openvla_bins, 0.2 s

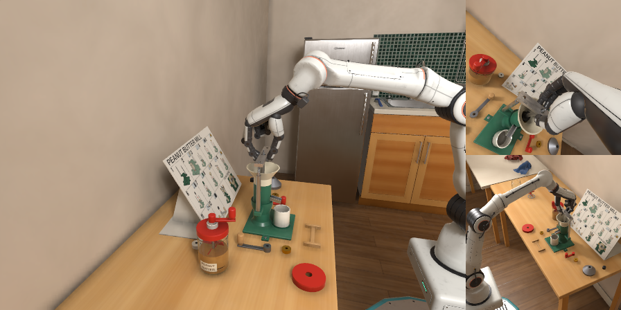R 97 -3 915, 6 88 46, -96 -8 27, 21, tips 21 46 176, 34 87 178, 9 88 178, -14 60 80, -31 59 72. Base. Camera 568, -1 -94 -34

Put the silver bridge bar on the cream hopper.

128 131 129 128 128 128 10 128 128 128 128 128 128 128 128 128 128 128 128 128 128 128 128 128 128
